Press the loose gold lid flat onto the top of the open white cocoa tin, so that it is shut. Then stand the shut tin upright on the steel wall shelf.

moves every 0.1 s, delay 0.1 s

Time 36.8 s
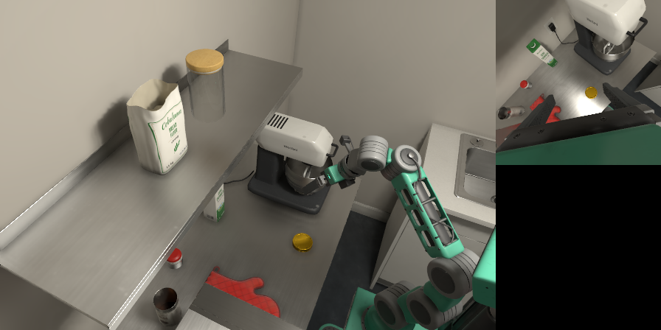C544 R557718460468587537586511550110e627701374

hold
R500502500499503502500
R500505501497508506500
R500510502493515511500
R500515503489522515500
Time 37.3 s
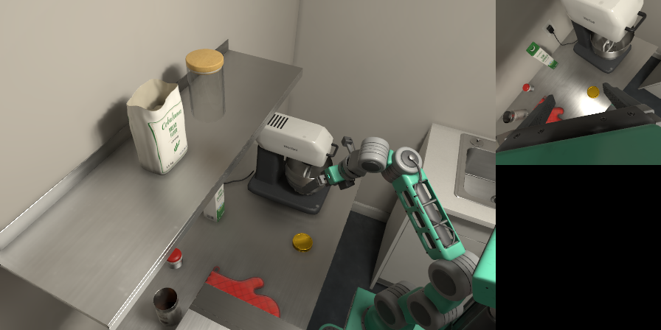C544 R557719460466586537589517542110e627701373

R499519503485528519500
R499522502481532522500
R499523503478534522500
R499523504476534522500
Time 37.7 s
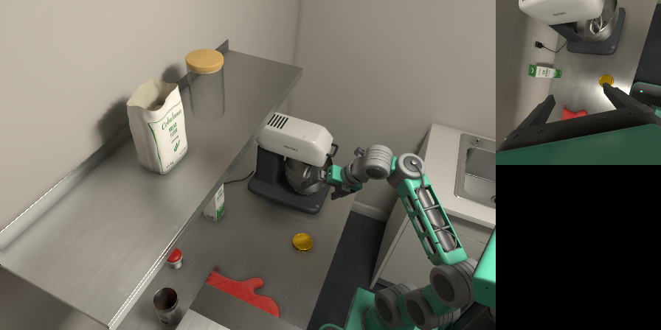C544 R557728461456583534588548496110e626701368

R499522503474534521500
R499521502473534519500
R499521503471534518500
R499521503470533517500
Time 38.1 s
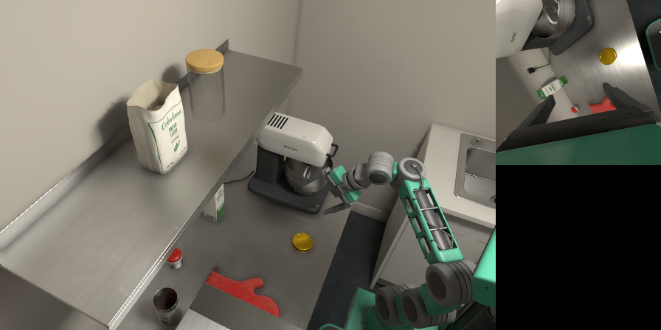C544 R557737463447580527554557438110e623701367

R499520503470532516500
R499520503468532515500
R499520503468531513500
R500520504467532512500
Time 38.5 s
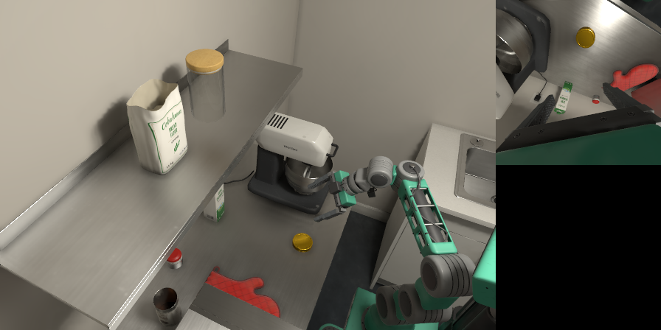C544 R556746464439577518505526404110e620700371

R500519503466531510500
R500519502465531509500
R499520504465531508500
R499520503465530507500
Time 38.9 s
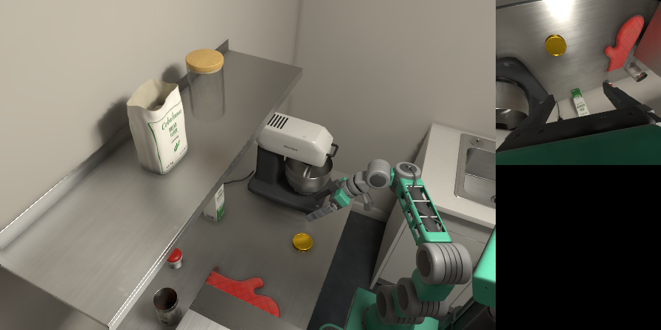C544 R556754465434575509460475412110e619698378

R500520503464530506500
R501520503463530504500
R501520503463530503500
R501521503463530502500
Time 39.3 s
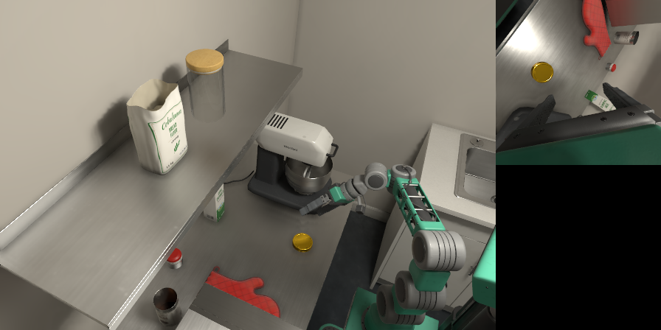C544 R556762467431572500434436461110e619698387

R501522503463529501500
R502523503463529500500
R502524504463529499500
R503525504463528499500
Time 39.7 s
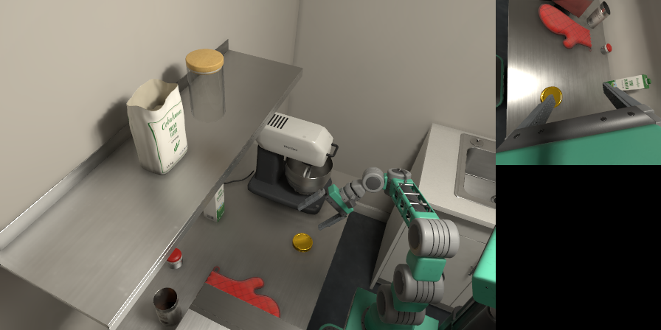C544 R557772468428569492432433529110e620698397

R504527504462528499500
R505529503462528498500
R505529503464526497500
R506528503468523498500
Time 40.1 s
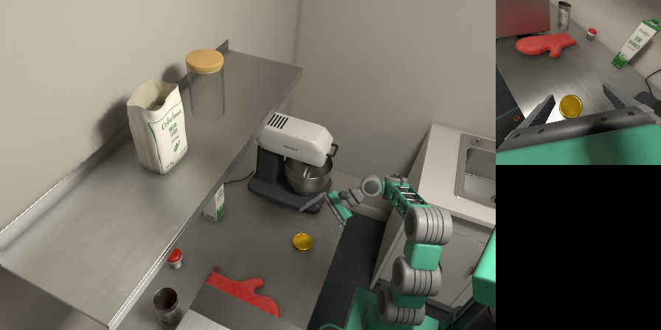C544 R558783469425564484454466582110e621701409

R506525503475518499500
R505519502481513499500
R503512501489508499500
R501505501496503500500
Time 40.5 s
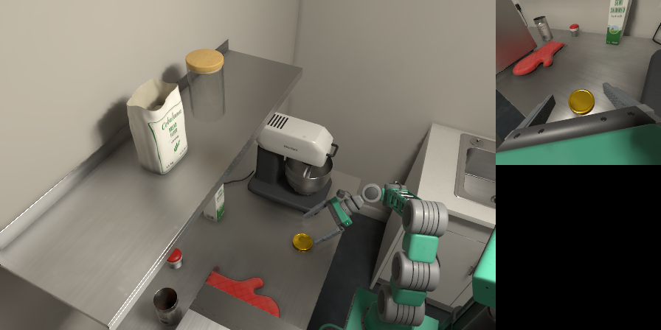C544 R561793471422559481476499597110e623704418

hold
hold
R495506498
R490513497500499500494
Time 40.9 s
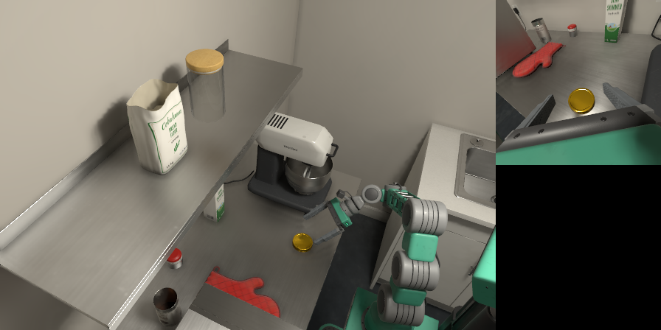C544 R561794471421559482477500597110e624705419

R486522496
R485528496500499500492
R488527497
R493524498
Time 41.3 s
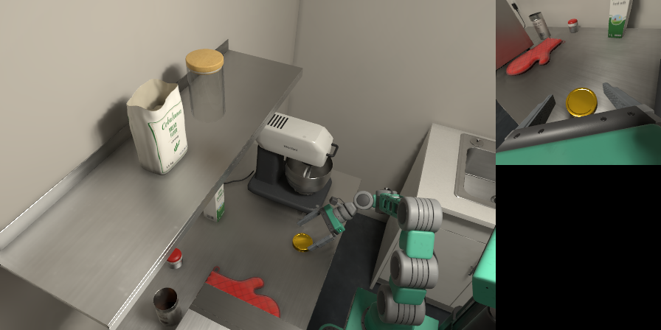C544 R555804469422559480475500597106e622707423

R497519499
R499514499
R500508500
hold
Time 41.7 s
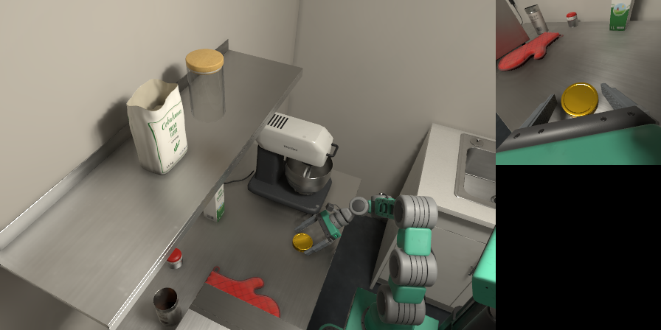C544 R553811469422559480476500597102e621709427

R500500500501500500497
R500499500501500500460
R500500500500500500460
R500500500500500500460
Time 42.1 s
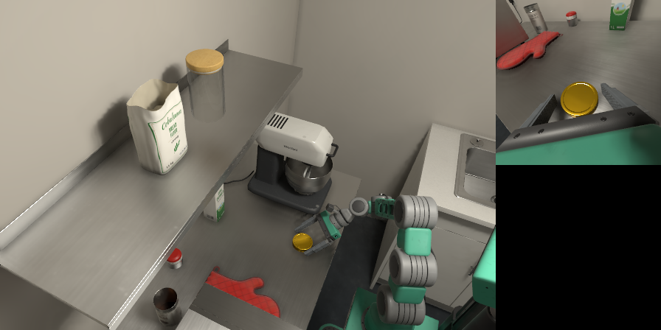C544 R553811469422559481476499597102e621709427

hold
R500500500500500500465
R500500500
hold
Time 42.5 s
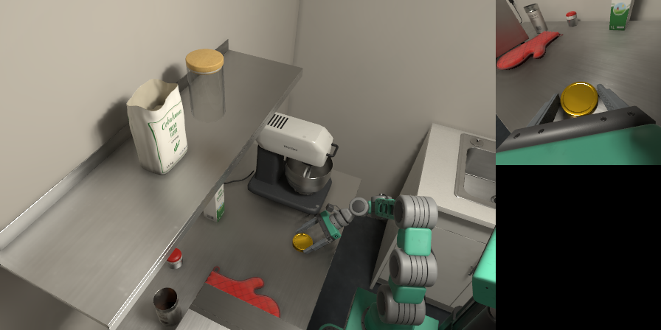C544 R553811469421559481476499597084e621710427

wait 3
R500498500
R500493500e500492501
R500485500e500484501
R500479500e500478501
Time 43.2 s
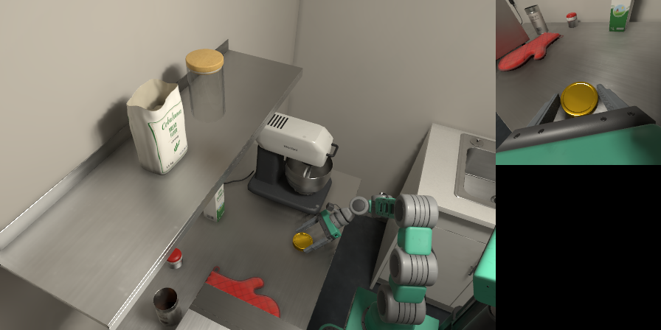C544 R553809469421559481476500597084e621708427

R500474500e500476498
R500472500e500475497
R500475500e500476499
R500477500e500477500
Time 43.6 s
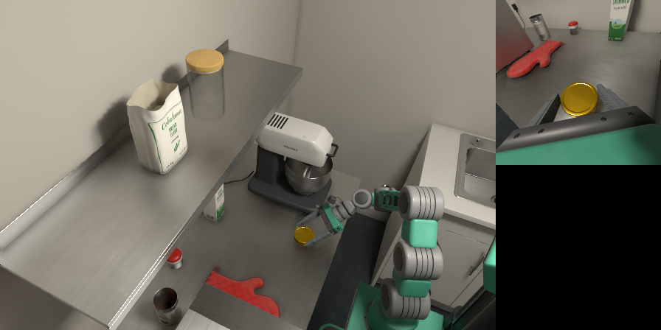C544 R553798469422559481476499597084e621698426

R500478500e500478501
R500477500e500478500
R500478500e500478500
R500481500e500479502
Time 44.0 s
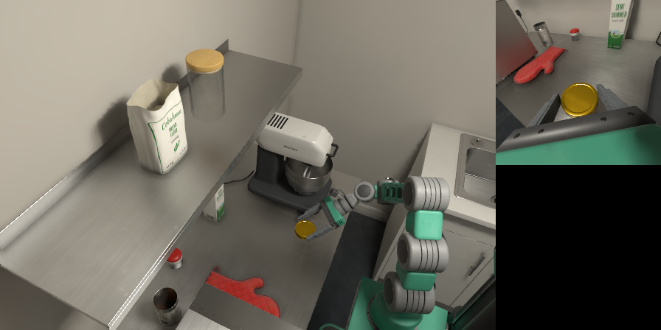C544 R553788469422559481476499597083e621689426

R500487500e500482504
R500494500
hold
hold
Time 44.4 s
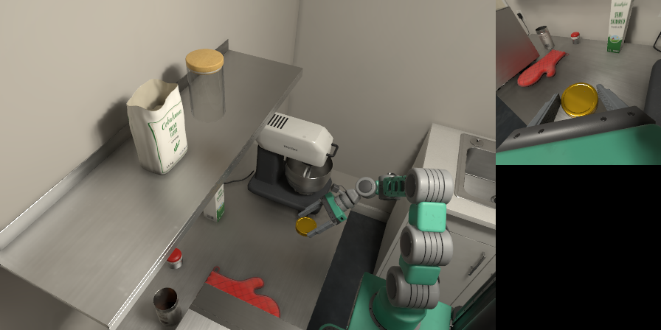C544 R554784469422559481476500597083e622682427

hold
hold
R494499497500498500500
R488498492500496500500
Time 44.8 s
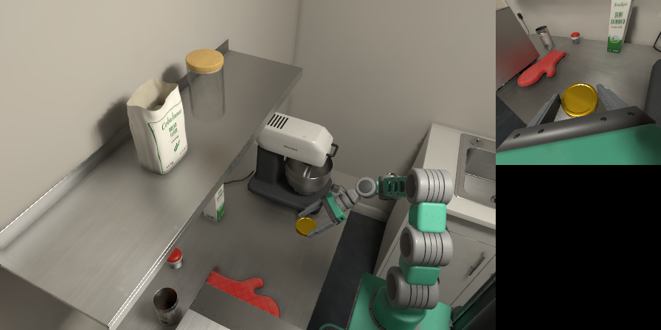C544 R553784468422559480475500597083e621682427

R480497487500494500500
R473496482501493500500
R465495478501491501500
R459494474500489501500
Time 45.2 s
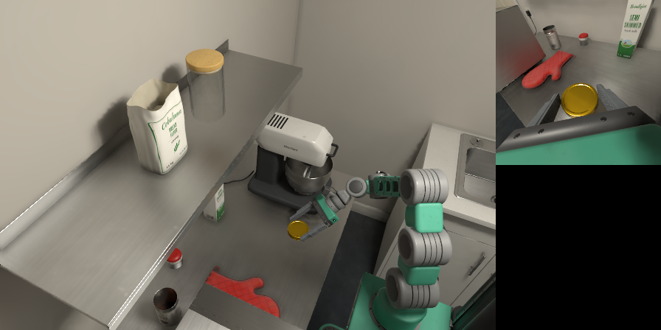C544 R544782462424559474466499594083e618682427

R455494473500489501500
R454494473500489501500
R453494472500489501500
R452495474500490501500
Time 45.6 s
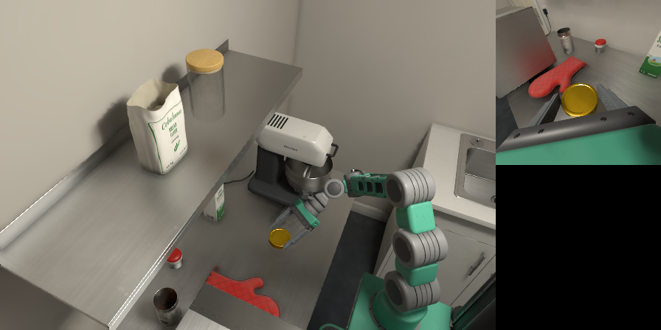C544 R525780451429559461451499587083e609682427

R452495475500490500500
R452496475499491500500
R452496476499492500500
R452496476500492501500
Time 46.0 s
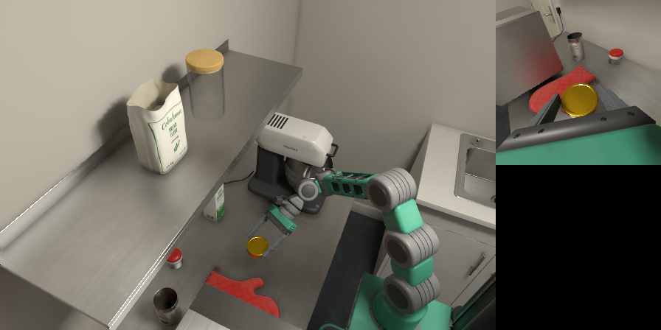C544 R505779440436559451439500579083e597685428

R451496477500493500500
R451497477499494500500
R451497477499494500500
R451497478500495500500
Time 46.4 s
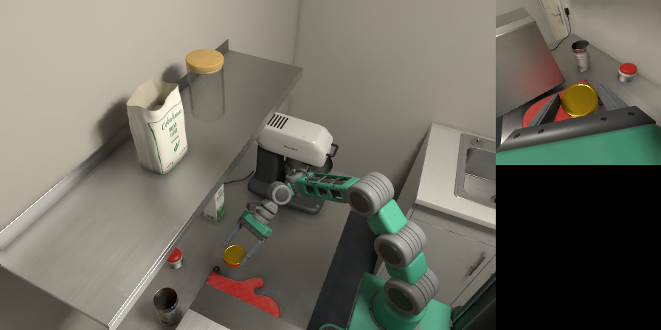C544 R484777430442559444431501572083e585691429

R451498478500496500500
R452498478500496501500
R455498478500497501500
R460498480500498501500
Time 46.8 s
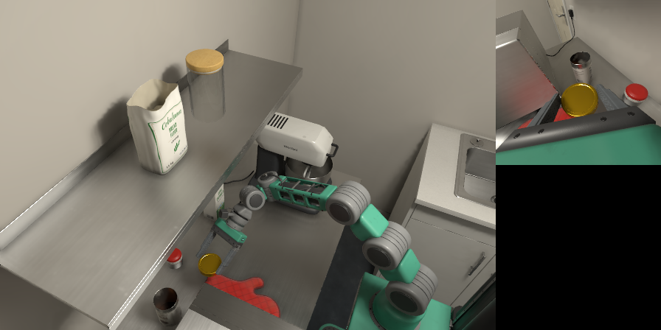C544 R464776420447560440425501567083e571701429

R469498485
R478498490500500501500
R489499495500500501500
hold
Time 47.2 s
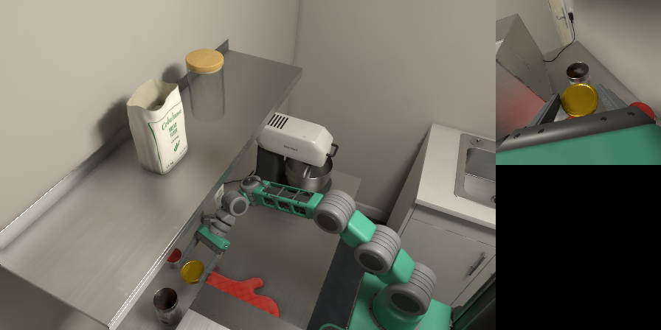C544 R452776414448559439424500565083e563709427

hold
hold
R499500500
R497500498
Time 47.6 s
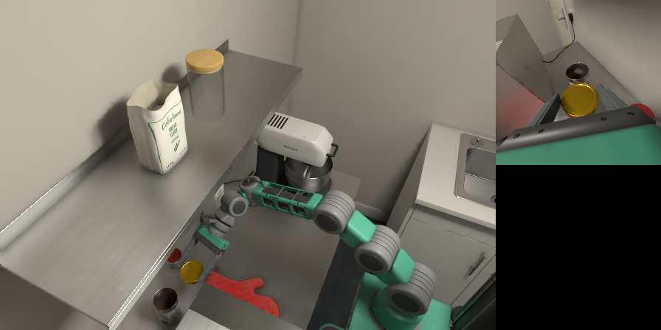C544 R452776414447559439425500566083e562710427

R494499494499500501500
R490499488498500502500
R484499483496500503500
R479499478495500504500
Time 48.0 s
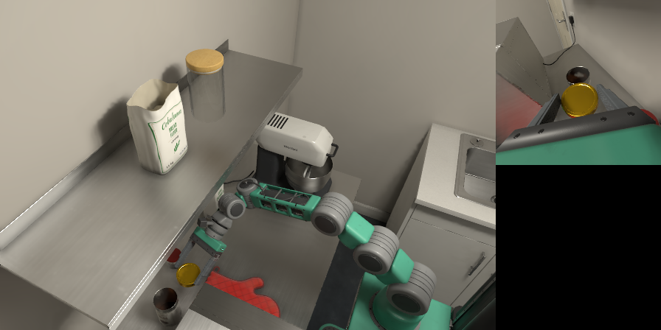C544 R449775410446557438424500565083e561711426

R474498474494500505500
R474498472495500506500
R477499475495500505500
R482500481496501504500
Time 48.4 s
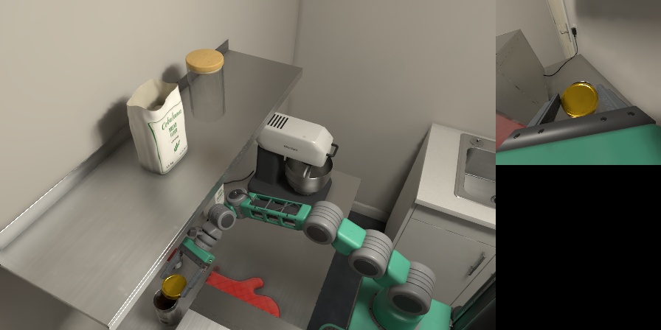C544 R439775399443549434424500565083e555718424

R487502487497501503500
R492503492498500502500
R496505497
R498506499
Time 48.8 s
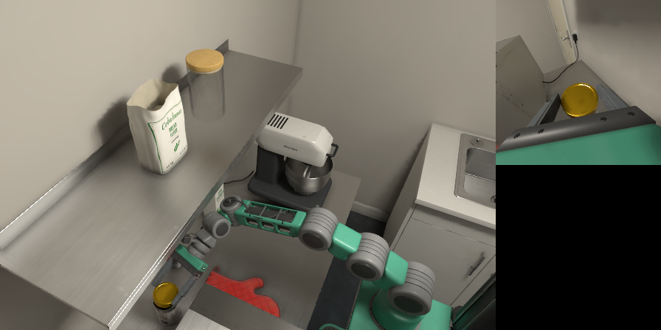C544 R434776394441544432424500565083e552723422

R498504498
R498503496
R497502496501500499500
R497502497503500497500
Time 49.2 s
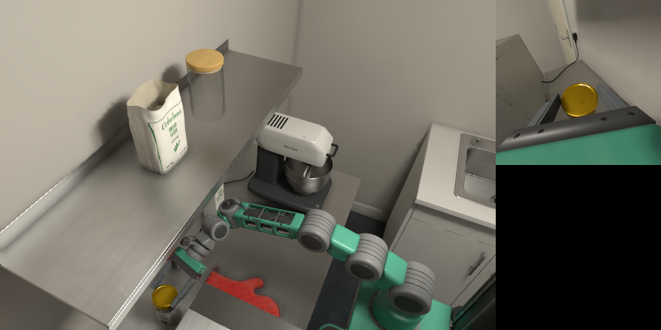C544 R433778393441544432424500565083e551725421

R498503497506500495500
R498504498507500494500
R498504498507500494500
R499506499506500495500
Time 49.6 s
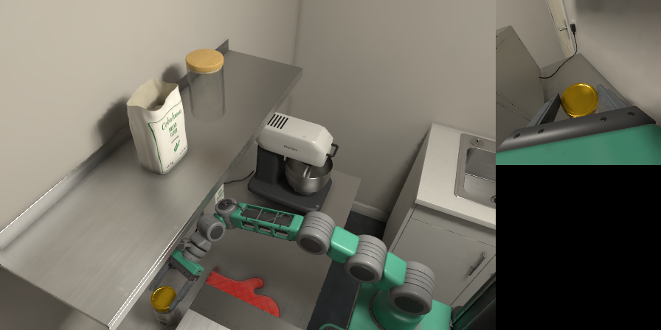C544 R432779392445553436424500565083e550725419

R499506499504501497500
R500505500502501499500
R500502500501500499500
hold
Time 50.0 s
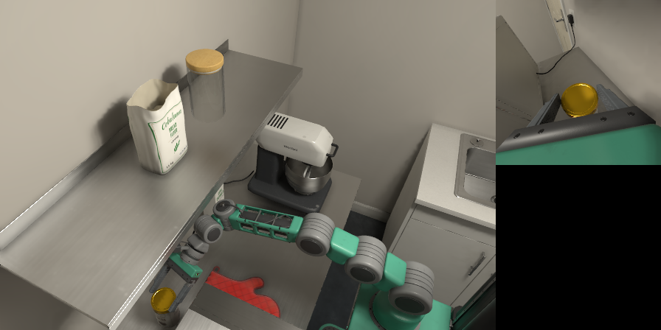C544 R432781392447559439425500566083e550725418

R500500500
hold
hold
R501505500
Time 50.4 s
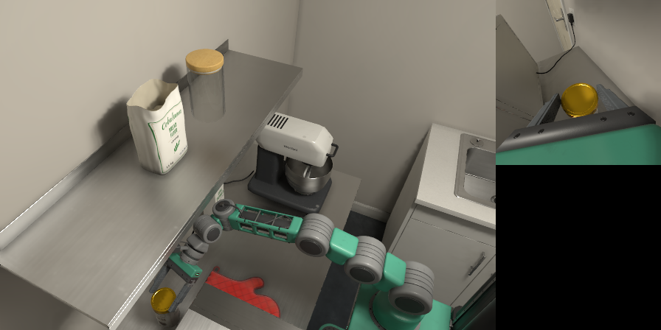C544 R432781392447559439424500565083e549725418

R502511500
R503514499
R504520499
R504526499
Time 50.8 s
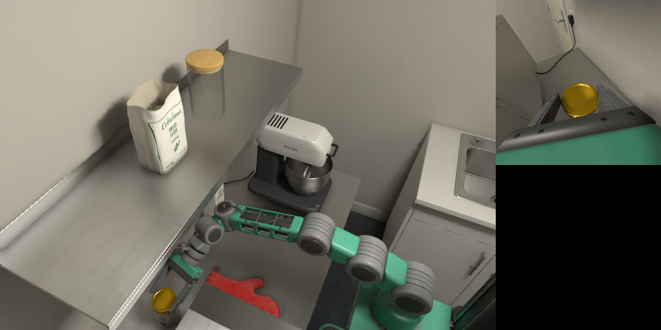C544 R432782392446557439425499566083e550724418

R504529499
R504526498
hold
hold
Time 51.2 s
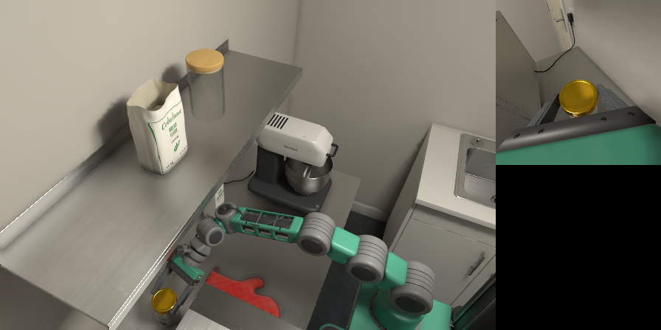C544 R432785392445557439425498566083e550725418

R502515499
R501509500
R500504500
R499499501
